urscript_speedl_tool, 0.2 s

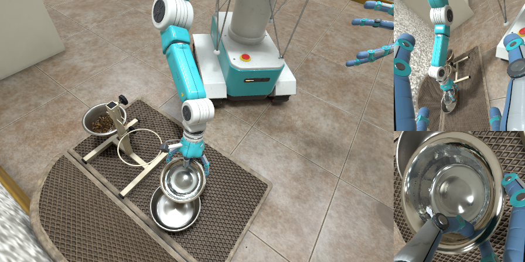R 12 628 303, -10 94 -34, 29 35 89, 6, tips 0 14 106, 61 0 123, 0 33 129, -64 0 124. L 407 248 476, -89 33 31, 32 -5 95, 126, tips 0 73 123, 73 0 123, 0 -73 123, -73 0 123. Camera 753, 6 81 59, 100 -7 0

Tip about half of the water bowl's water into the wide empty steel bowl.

speedl(in_tool([0.001, -0.008, -0.002, -0.10, -0.01, 0.01]), a=5) # right
rq_move(255) # right
set_thumb([0.000, 0.000, 0.000]) # right
set_index([0.000, 0.000, 0.000]) # right
set_middle([0.000, 0.000, 0.000]) # right
set_ring([0.000, 0.000, 0.000]) # right
speedl(in_tool([0.000, 0.000, 0.000, 0.00, 0.00, 0.00]), a=5) # left
rq_move(0) # left
set_thumb([0.000, 0.000, 0.000]) # left
set_index([0.000, 0.000, 0.000]) # left
set_middle([0.000, 0.000, 0.000]) # left
set_ring([0.000, 0.000, 0.000]) # left
